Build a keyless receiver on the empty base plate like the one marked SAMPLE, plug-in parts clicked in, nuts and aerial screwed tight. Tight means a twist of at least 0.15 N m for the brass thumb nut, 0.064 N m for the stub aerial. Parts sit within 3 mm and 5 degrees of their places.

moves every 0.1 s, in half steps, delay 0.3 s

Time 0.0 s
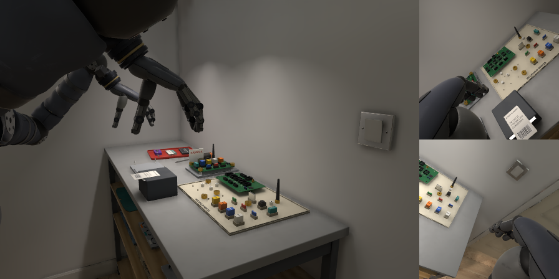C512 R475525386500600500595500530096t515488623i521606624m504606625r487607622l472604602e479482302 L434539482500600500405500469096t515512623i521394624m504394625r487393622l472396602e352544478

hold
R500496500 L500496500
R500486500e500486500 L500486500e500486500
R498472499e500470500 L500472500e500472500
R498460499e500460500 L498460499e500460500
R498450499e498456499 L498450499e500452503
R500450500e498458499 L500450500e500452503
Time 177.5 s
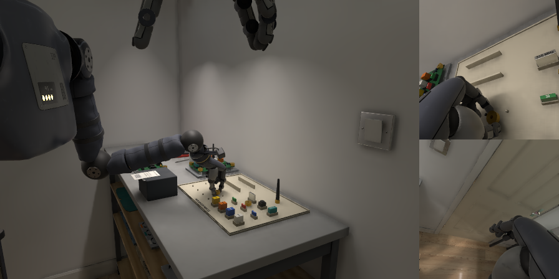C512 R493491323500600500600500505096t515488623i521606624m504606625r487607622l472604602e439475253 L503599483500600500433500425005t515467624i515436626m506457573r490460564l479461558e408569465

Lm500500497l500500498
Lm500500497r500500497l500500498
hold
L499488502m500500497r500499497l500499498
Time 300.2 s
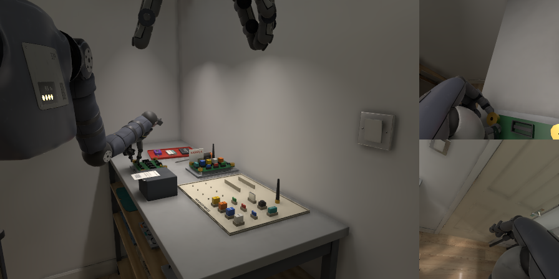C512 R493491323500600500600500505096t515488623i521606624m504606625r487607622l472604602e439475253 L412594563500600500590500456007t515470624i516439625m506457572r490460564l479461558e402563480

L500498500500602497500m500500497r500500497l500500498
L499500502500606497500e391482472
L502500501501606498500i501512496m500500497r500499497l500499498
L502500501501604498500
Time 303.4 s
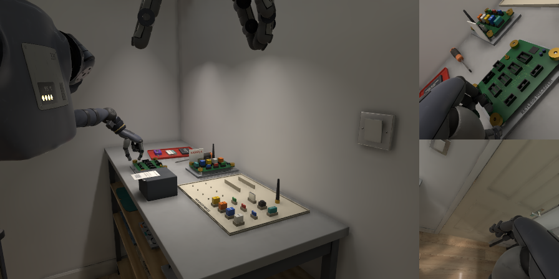C512 R493491323500600500600500505096t515488623i521606624m504606625r487607622l472604602e439475253 L411591563499600499407499464015t515474624i515432625m507456568r490460562l478461555e353537486

L500500500500406500500m500500502r500500502
L499502502502404501500m500500502r500500502
L499502502500404503500m500500502
L499500502499402502500
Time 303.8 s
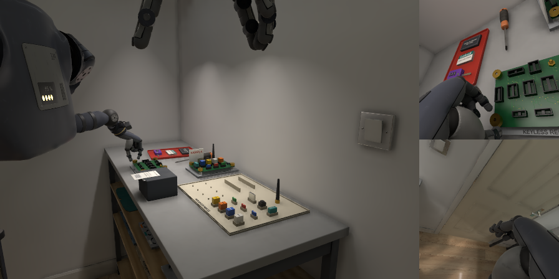C512 R493491323500600500600500505096t515488623i521606624m504606625r487607622l472604602e439475253 L412591563500600500452500412016t515474624i515432625m506455571r490460564l478461559e356547476

L500502500499402502500m500500501
L500502500499402502500m500501501
L500502500499402502500
L498502499499402502500e599506538
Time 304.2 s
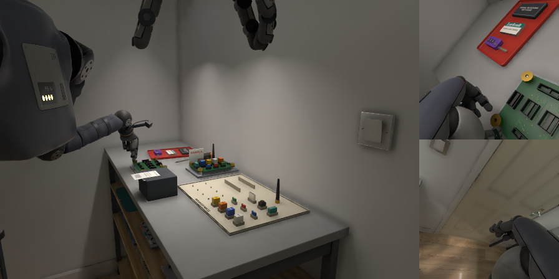C512 R493491323500600500600500505096t515488623i521606624m504606625r487607622l472604602e439475253 L412591564501600500523500403016t515474624i515432625m506456573r490460566l478461559e374560474

L498508499496418502500m500500501
L500516500496444502500
L501516498499468502500
hold
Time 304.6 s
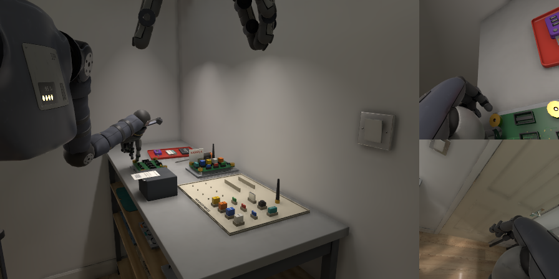C512 R493491323500600500600500505096t515488623i521606624m504606625r487607622l472604602e439475253 L412591564500600501582500443015t515474624i515432625m506457574r490460566l478461559e395562481

hold
hold
Lt500491500i501508500
Lt500498500i500502500
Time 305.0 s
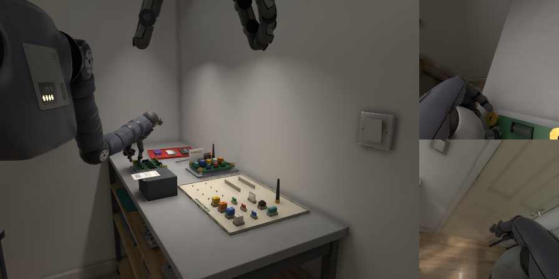C512 R493491323500600500600500505096t515488623i521606624m504606625r487607622l472604602e439475253 L412594563500600501592501461015t515474624i515432625m506457574r490460566l478461559e399562482

Lt501494499i501506499m500500498r500500499l501500499
Lt500501500i500505500m499500500r500500501l501500500
Lt500501500i500503500
Lt500498499i500501499m500500501
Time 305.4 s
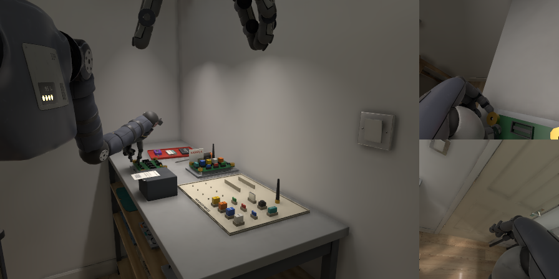C512 R493491323500600500600500505096t515488623i521606624m504606625r487607622l472604602e439475253 L412594563500600500592501460008t515470624i515437625m506456573r490460565l479461559e399562482

Lt501492498i501505498m500500498r500499498l500500499
L500500500t501487497i502510497m500500497r500500497l500500497
L500500500500526500500t501489497m500500497
L499500502498570499500t501489497i501511497m500500497r500500497l501499497e428504473
L499500502498598499500t501489497m500500497r500500497
L497500500500604500500m500500497l501499498e390488467
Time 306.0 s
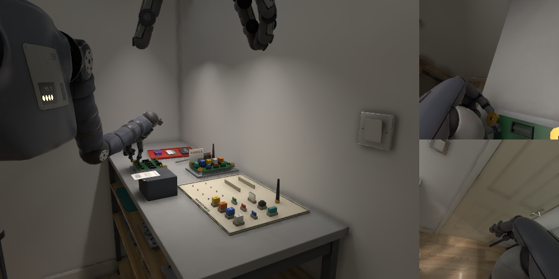C512 R493491323500600500600500505096t515488623i521606624m504606625r487607622l472604602e439475253 L412594563500600500591500458006t515469624i516438625m506456572r490460564l479461557e399562482

L499500502501604498500m500500497r500500497l500500498
L500500500501604498500
L500500500500604500500m500500497r500499497l500500498
L500500500498604499500
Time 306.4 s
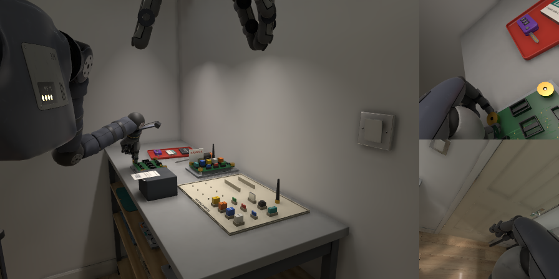C512 R493491323500600500600500505096t515488623i521606624m504606625r487607622l472604602e439475253 L412594563499600500531500405007t516469624i515439625m506456568r490460560l479460554e374560474

L500500500500600497500m500500497r500499498l500499498
L499500502500592497500
L499500502500588497500
L500500500498588499500i502511496m500499498r500499499l500499499
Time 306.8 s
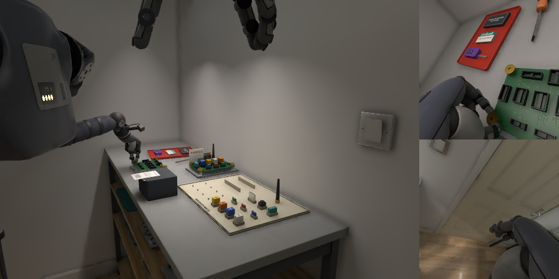C512 R493491323500600500600500505096t515488623i521606624m504606625r487607622l472604602e439475253 L412594563499600500455499411006t516469624i515438625m506456565r490459558l479459552e355546477

L500500500498588499500e515472549
L499500502498592499500
L500500500498600499500
L500500500500604500500
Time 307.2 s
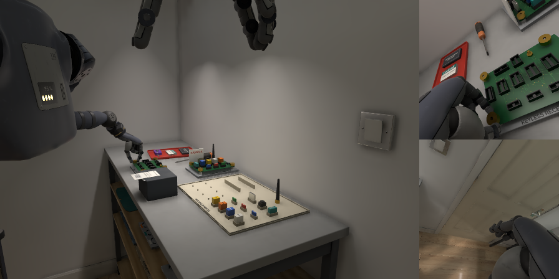C512 R493491323500600500600500505096t515488623i521606624m504606625r487607622l472604602e439475253 L412594563499600500413499450007t516468624i515438625m506455563r490458557l478458551e350535485

L500500500501602498500t499491497i501510497r500499499
L500498500501570498500t500496499i501504499r500499500
L500496500t500501500i500499500r500501500
L500490500499492502500t500502500i500498500r500501500
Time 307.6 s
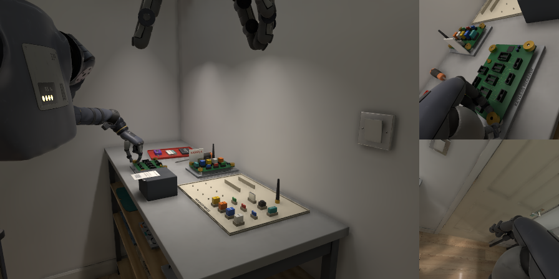C512 R493491323500600500600500505096t515488623i521606624m504606625r487607622l472604602e439475253 L412594563500600500405500532007t516469624i515438625m506455562r490458556l478458551e365530503

L500484500499472502500t500503500i500497500
L500488500500440500500t500502500i500497500
L498496499502410501500t500503500m500501503r500501502l500502502
L498498499502396501500t499502500i499498500m500502507r500501506l500501503
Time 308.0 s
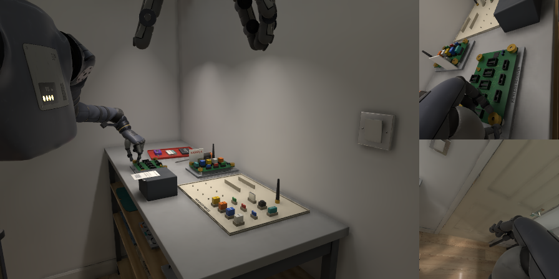C512 R493491323500600500600500505096t515488623i521606624m504606625r487607622l472604602e439475253 L412592563500600500406500534011t516471624i515436625m506455562r490458556l478458551e365529503

L500498500501396498500t499502500m500502508r500501505l501502506e466552416
L500498500501398498500i500499500m500500504l500500504e505586411
L502500501501398498500i500499500m500500502r500500502l500500502e524584423
L502502501502396501500m500500502r500500502l500500502
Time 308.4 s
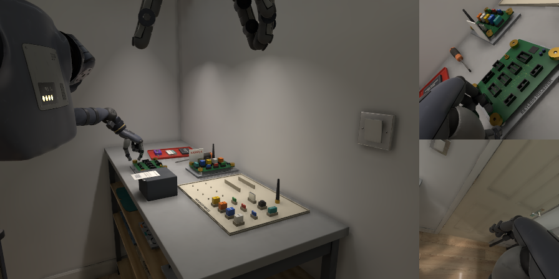C512 R493491323500600500600500505096t515488623i521606624m504606625r487607622l472604602e439475253 L412591563499600499404498472014t516474624i515433625m506457567r490460560l478459553e355533492

L502502501502394501500m500501503e552564454
L500500500502392501500m500500502r500500502
L500500500499392502500m500500502r500500502l500500501
L500502500499390502500m500499502
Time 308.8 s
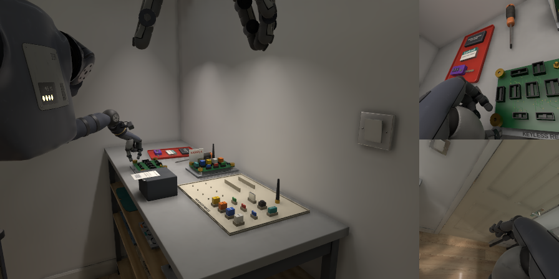C512 R493491323500600500600500505096t515488623i521606624m504606625r487607622l472604602e439475253 L412591563500600500452500412015t515474624i515431625m506458571r490460563l478460557e358549476

L502502501500390503500r500500502l501500501
L500502500500390503500l501501501
L500500500499390502500m500499501
L501504498499408502500e593492540
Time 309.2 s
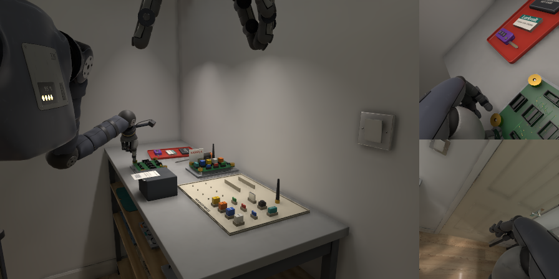C512 R493491323500600500600500505096t515488623i521606624m504606625r487607622l472604602e439475253 L411591564501600500542500409015t515474624i515431625m506457573r490460565l478460558e384564472

L501514498498436503500
L500516500498464503500
hold
hold
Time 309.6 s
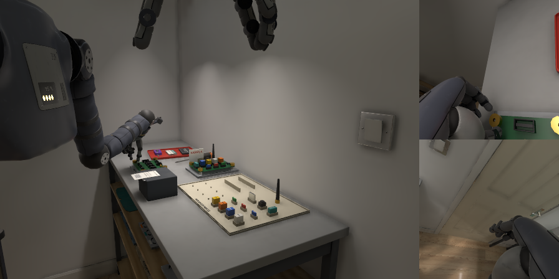C512 R493491323500600500600500505096t515488623i521606624m504606625r487607622l472604602e439475253 L412592563500600501587500451015t515474624i515431625m507457574r491460566l479461559e401564477

hold
L501500498500500500500t500493500i500507500
Lt500489500i501511500
Li501510500
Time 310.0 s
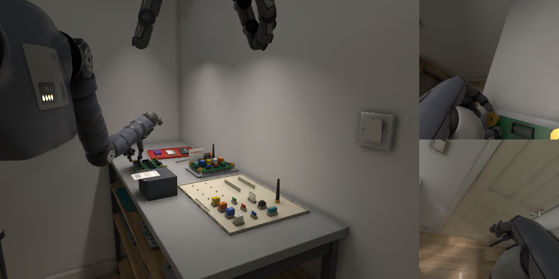C512 R493491323500600500600500505096t515488623i521606624m504606625r487607622l472604602e439475253 L411594563499600500592501460015t515474624i515431625m507457574r491460566l479461559e405563480

Lt500498499i500501499r500500499
Lt501494497i501505497m500500497r500500497l500500498
Lt501490496i502510496
Li502509497m500500497r500500497l501500497
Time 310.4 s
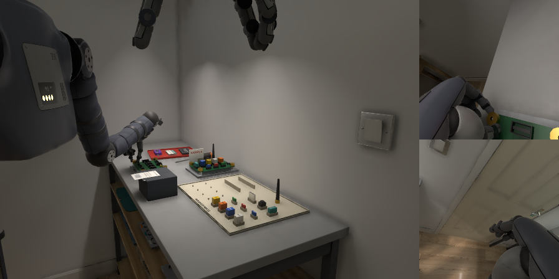C512 R493491323500600500600500505096t515488623i521606624m504606625r487607622l472604602e439475253 L412594563499600500592501461007t515469625i515437626m507456574r491460566l479461559e405563480

Lt501489497i501510497m500500497r500500497
Lm500500497l501499498
Lm500500497r499500497l500500498
Lm500500497l500500498
Lm500500497r500500497l500500498
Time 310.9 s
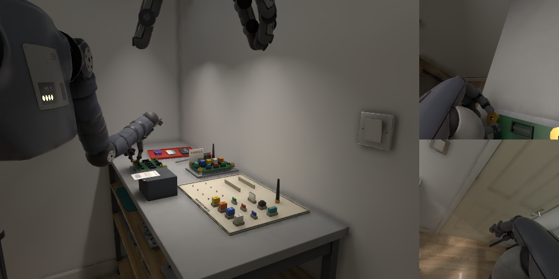C512 R493491323500600500600500505096t515488623i521606624m504606625r487607622l472604602e439475253 L412594563499600500592501461007t515469624i516438625m507456570r491460562l479461556e405563480

L500498500500502500500
L499500502500514500500m500500497r500499498l500499498
L499500502500528500500
L498498499500534500500
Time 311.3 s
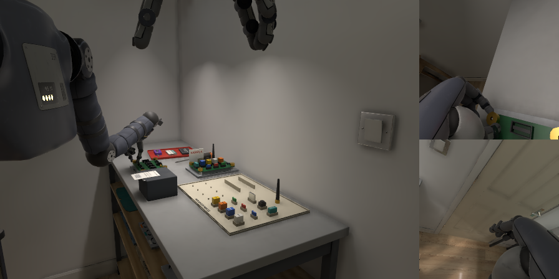C512 R493491323500600500600500505096t515488623i521606624m504606625r487607622l472604602e439475253 L412594563499600500592501460007t515469624i515438625m507456566r490460559l479460553e405563480

L499498502501536498500m500499498r500499499l500499499
L499500502501536498500
L500500500500540500500
L499500502500564500500r499499499e429498481
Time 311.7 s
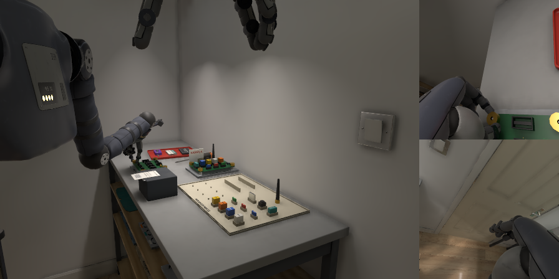C512 R493491323500600500600500505096t515488623i521606624m504606625r487607622l472604602e439475253 L412594563500600500580500439007t516469624i515438625m507456563r490459557l478459552e399565476

L499500502498590499500
L499498502498602499500
L499500502501604498500e390462492
L500500500501604498500
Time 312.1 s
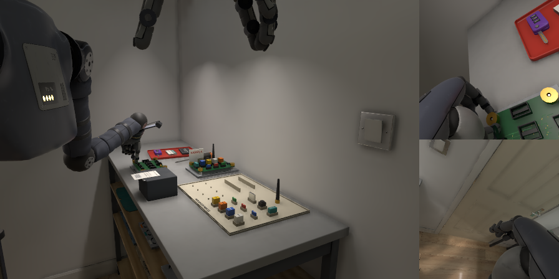C512 R493491323500600500600500505096t515488623i521606624m504606625r487607622l472604602e439475253 L412594563499600499542500409007t516469624i515438625m507455562r490458556l478459551e384564472

L500498500500604497500
L500500500500602497500
L500500500500600497500e447432547
L500498500500598497500
